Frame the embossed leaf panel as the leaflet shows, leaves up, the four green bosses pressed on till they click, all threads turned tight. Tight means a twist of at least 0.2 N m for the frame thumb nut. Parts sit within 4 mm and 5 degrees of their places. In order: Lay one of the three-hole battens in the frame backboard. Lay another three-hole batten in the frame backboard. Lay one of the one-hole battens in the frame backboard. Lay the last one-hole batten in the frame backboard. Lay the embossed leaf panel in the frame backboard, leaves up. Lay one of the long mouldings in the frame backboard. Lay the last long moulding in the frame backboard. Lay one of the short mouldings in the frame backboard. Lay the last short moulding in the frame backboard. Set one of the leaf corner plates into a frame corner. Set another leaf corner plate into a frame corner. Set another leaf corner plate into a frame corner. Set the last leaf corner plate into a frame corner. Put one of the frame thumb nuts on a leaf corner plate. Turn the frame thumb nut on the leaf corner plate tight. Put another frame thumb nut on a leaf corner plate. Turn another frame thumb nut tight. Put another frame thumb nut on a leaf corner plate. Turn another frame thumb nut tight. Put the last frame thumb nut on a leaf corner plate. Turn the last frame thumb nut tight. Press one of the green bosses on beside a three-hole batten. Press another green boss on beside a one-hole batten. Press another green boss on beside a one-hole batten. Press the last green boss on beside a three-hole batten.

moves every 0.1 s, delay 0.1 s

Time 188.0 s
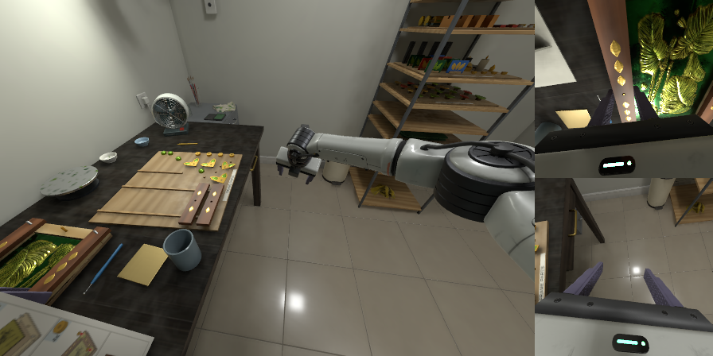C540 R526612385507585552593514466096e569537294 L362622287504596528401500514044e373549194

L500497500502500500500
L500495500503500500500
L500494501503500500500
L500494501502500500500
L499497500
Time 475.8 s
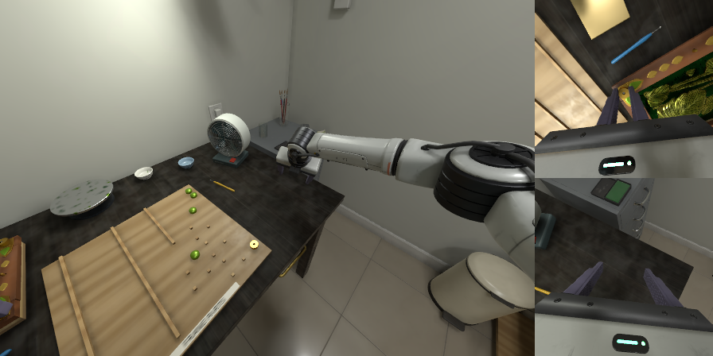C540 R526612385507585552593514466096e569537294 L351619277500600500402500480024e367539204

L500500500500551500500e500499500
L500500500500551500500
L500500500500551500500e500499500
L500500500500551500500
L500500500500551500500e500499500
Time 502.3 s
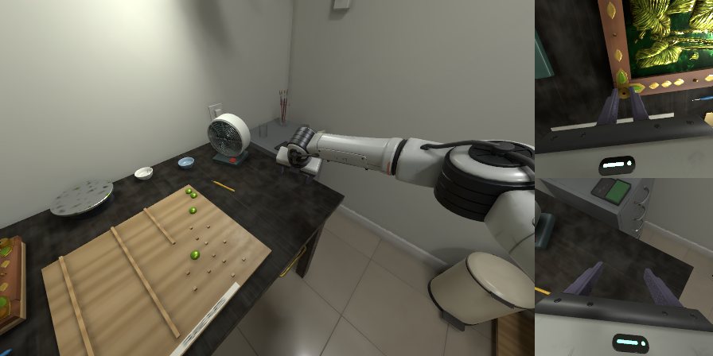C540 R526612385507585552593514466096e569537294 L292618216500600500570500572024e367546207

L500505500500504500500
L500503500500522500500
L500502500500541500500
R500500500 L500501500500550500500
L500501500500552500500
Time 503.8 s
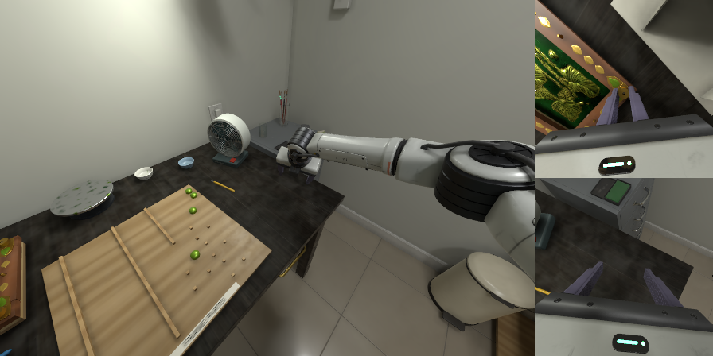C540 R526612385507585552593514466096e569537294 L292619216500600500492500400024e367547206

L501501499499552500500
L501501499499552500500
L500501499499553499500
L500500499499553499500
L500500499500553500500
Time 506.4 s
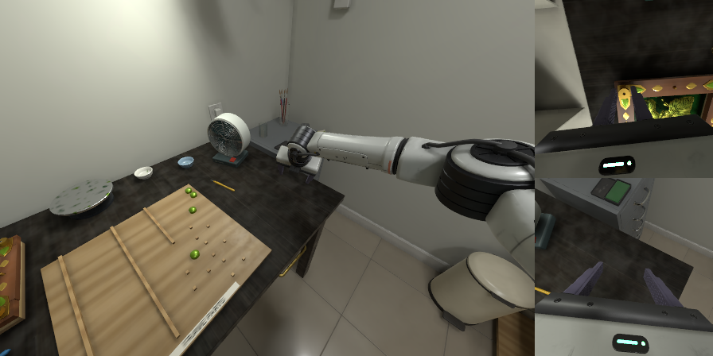C540 R526611385507585552593514466096e569536294 L292618215500600500412500548033e367545207

L501500501500449500500
L500500500500449500500
L500500500500449500500
L500500500500449500500
L500500500500449500500
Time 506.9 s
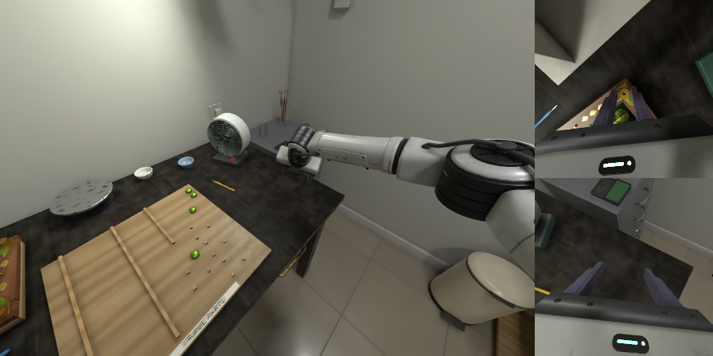C540 R526611385507585552593514466096e569536294 L292618216500600500412500453033e367546206

L500500500500449500500e500497500
L501500500500450500500
L501500500500450500500
L500500500500449500500
L500500500500449500500
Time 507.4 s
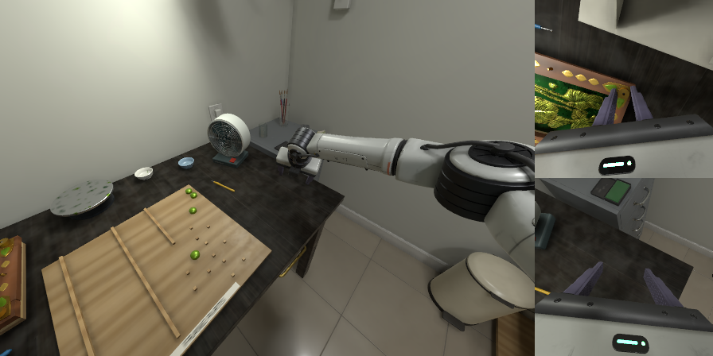C540 R526612385507585552593514466096e569537294 L292619216500600500480500402033e367546206

L500500501501449500500
L500500500501449500500
L500500500500449500500
L500500500500449500500
L500500500500449500500
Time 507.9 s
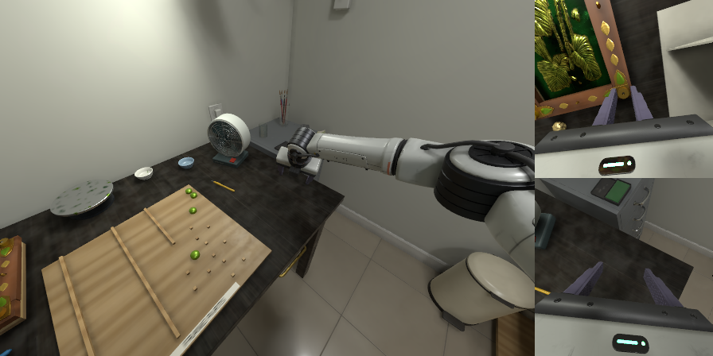C540 R526612385507585552593514466096e569537294 L292619216500600500570500429033e367547206

L500500500500449500500e498498501
L500500500500450500500
L500500500500450500500
L499500500501461500468
L499500500500482500500
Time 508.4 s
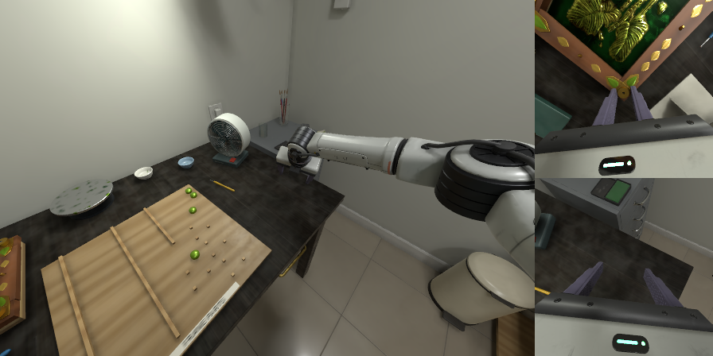C540 R526612385507585552593514466096e569536294 L292619216500600500598500521033e367547207

L500500501500496500500
hold
hold
hold
L500500500500512500500
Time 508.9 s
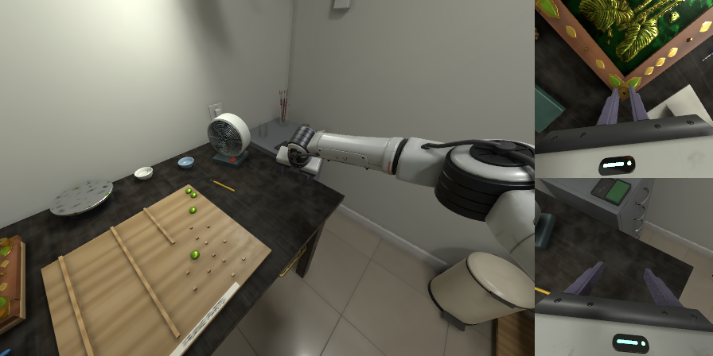C540 R526612385507585552593514466096e569536294 L292619216500600500597500525024e367547207

L500500500500533500500
L500500500500546500500
L500500500500550500500
L500500500500551500500
L500500500500551500500
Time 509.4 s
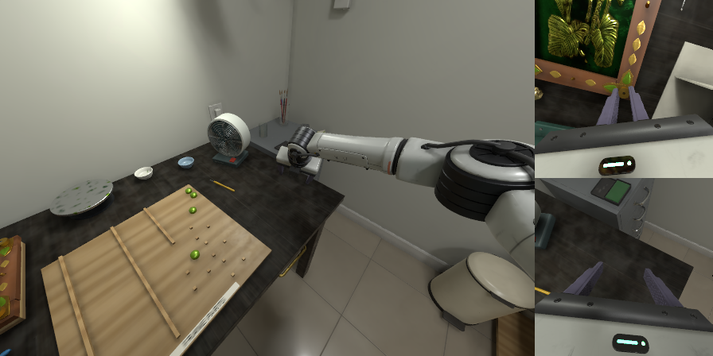C540 R526612385507585552593514466096e569537294 L292619216500600500584500446024e367547207

L500500500500551500500
L500500500500551500500
L500500500500552500500
L500500500500552500500e499496500
L500500500500551500500
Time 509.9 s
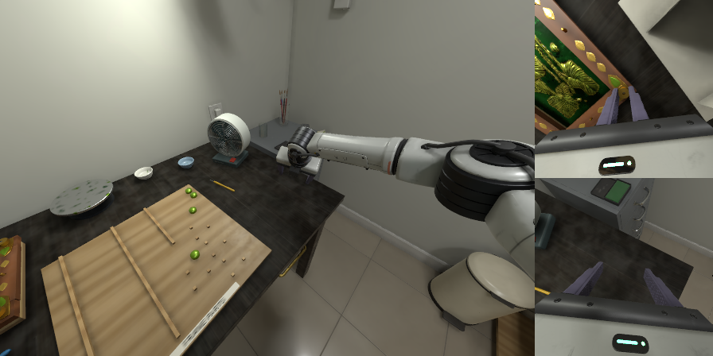C540 R526612385507585552593514466096e569537294 L292619216500600500501500400024e367546207

L500500500500551500500
L500500500500551500500
L500500500500551500500
L500500500500551500500
L500500500500551500500
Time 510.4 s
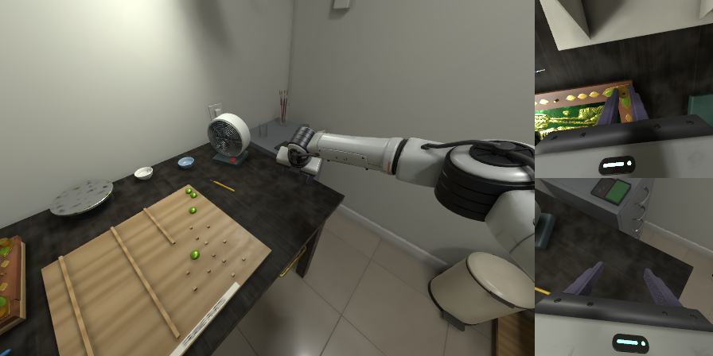C540 R526612385507585552593514466096e569537294 L292619216500600500423500436024e367546207

L500500500500551500500
L500500500500551500500
L500500500500551500500
L500500500500551500500
L500500500500552500500
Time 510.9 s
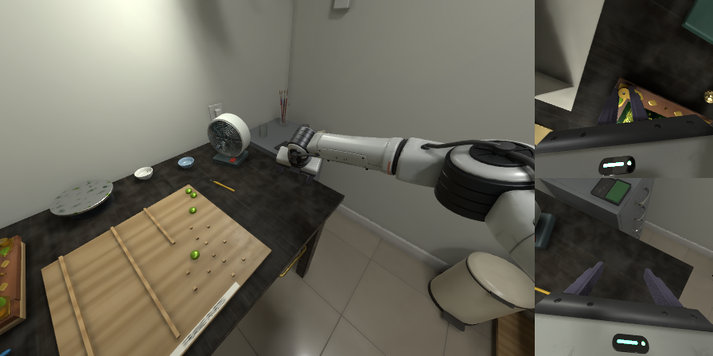C540 R526612385507585552593514466096e569537294 L292619216500600500404500528024e367546207

L500500500500552500500
L500500500500551500500e500497500
L500500500500551500500
L500500500500539500500
L500500500500518500500
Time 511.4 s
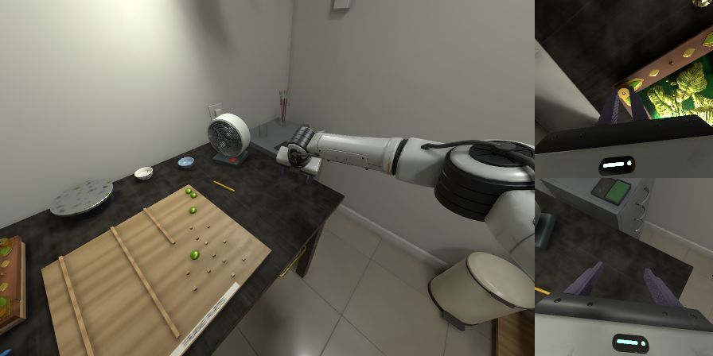C540 R526612385507585552593514466096e569537294 L292619216500600500473500596024e367545207

hold
hold
L500500500500500500510
L500500500500500500509
hold
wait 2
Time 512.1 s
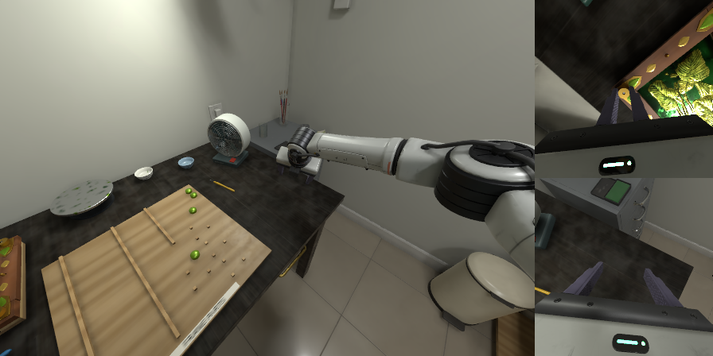C540 R526612385507585552593514466096e569537294 L292619216500600500477500597034e367546207

hold
L500500500500497500500
L500500500500478500500
L500500500500459500500
L500500500500451500500
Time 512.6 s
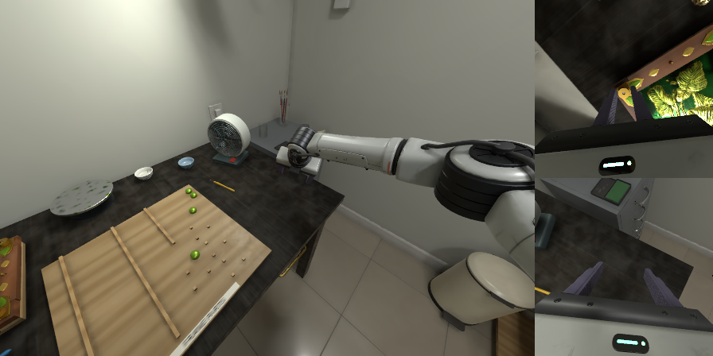C540 R526612385507585552593514466096e569537294 L292619216500600500447500585033e367546207

L500500500500449500500
L500500500500449500500
L500500500500449500500e500497499
L500500500500449500500
L500500500500449500500
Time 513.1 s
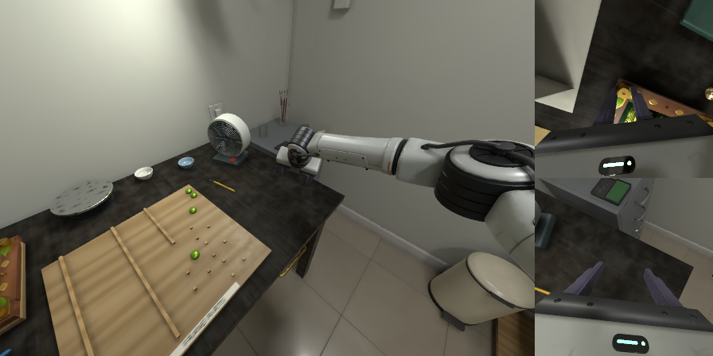C540 R526612385507585552593514466096e569537294 L292619216500600500401500513033e367546207

L500500500500449500500
L501500500500449500500
L501500500500450499500
L500500500500450499500
L500500500500449500500
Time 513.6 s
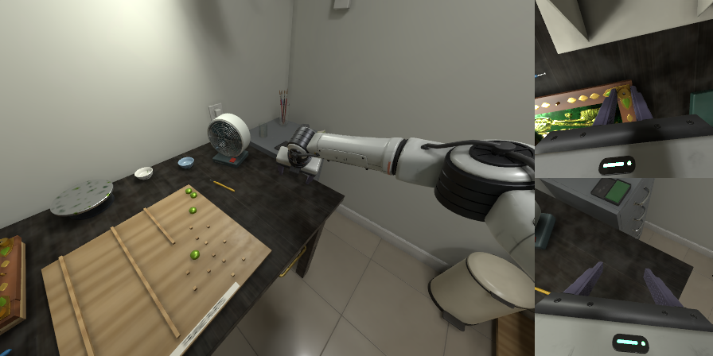C540 R526612385507585552593514466096e569537294 L292619216500600500442500419033e367546207

L500500500500449500500
L500500500500449500500
L500500500500449500500e500498499
L500500500500449500500
L500500500500449500500
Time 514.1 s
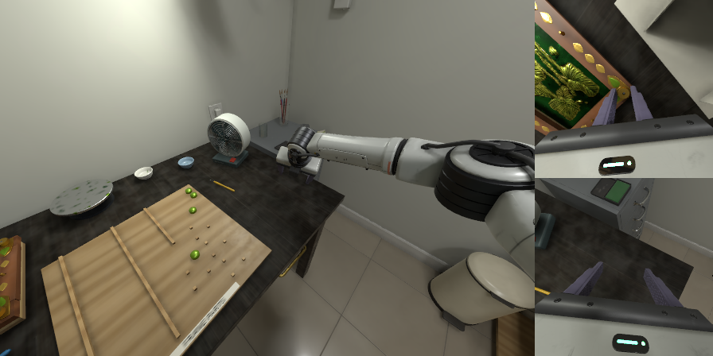C540 R526612385507585552593514466096e569537294 L292619216500600500536500407033e367546207

L500500501500449500500
L500500500500450500500
L500500500500450500500
L500500500500449500500
L500500500500449500500
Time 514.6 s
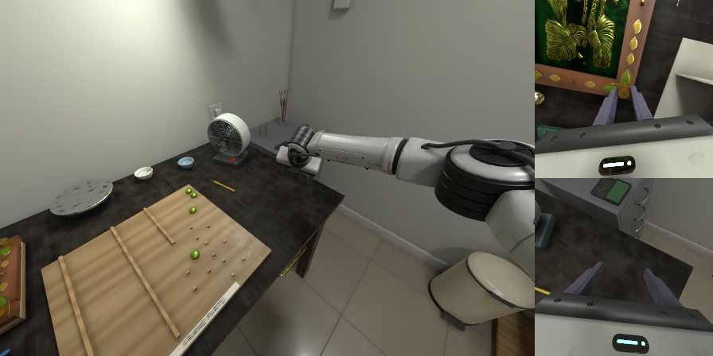C540 R526612385507585552593514466096e569536294 L292619216500600500595500468033e367547207

L500500500500449500500e501497499
L500500500500449500500
L500500500500449500500
L500500500500449501500
L500500499500453501468
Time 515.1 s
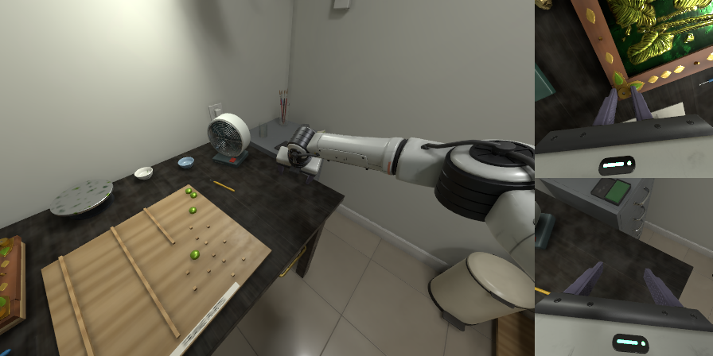C540 R526612385507585552593514466096e569537294 L292619216500600500573500569033e367547207

L500500500500471500500
hold
L500500500500499500500
hold
L500500500
